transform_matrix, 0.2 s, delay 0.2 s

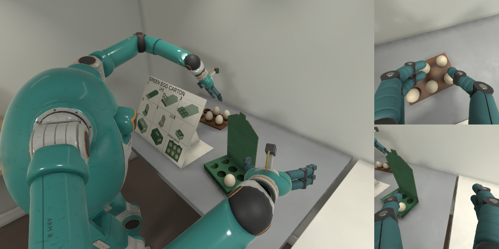R 506 -362 254, 71 60 -37, 68 -72 15, 126, tips 0 -75 145, 12 74 147, -12 74 146. L 609 265 151, 54 5 -84, 8 -100 0, 39, tips 0 29 146, 12 -27 147, -12 -28 147. Base. Camera 204 -693 644, 20 82 -54, 96 -27 -6
right matrix: 0.174 0.683 0.710 0.506 0.354 -0.716 0.602 -0.362 0.919 0.147 -0.366 0.254; gripper: 0.126; thumb: 0.000 -0.075 0.145; index: 0.012 0.074 0.147; middle: -0.012 0.074 0.146
left matrix: 0.834 0.083 0.545 0.609 0.067 -0.997 0.048 0.265 0.547 -0.003 -0.837 0.151; gripper: 0.039; thumb: 0.000 0.029 0.146; index: 0.012 -0.027 0.147; middle: -0.012 -0.028 0.147
base: 0.000 0.000 0.000

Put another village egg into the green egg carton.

right matrix: 0.174 0.683 0.710 0.506 0.354 -0.716 0.602 -0.362 0.919 0.147 -0.367 0.254; thumb: 0.000 -0.076 0.145; middle: -0.012 0.074 0.147
left matrix: 0.823 0.164 0.543 0.618 0.136 -0.986 0.092 0.304 0.551 -0.002 -0.835 0.104
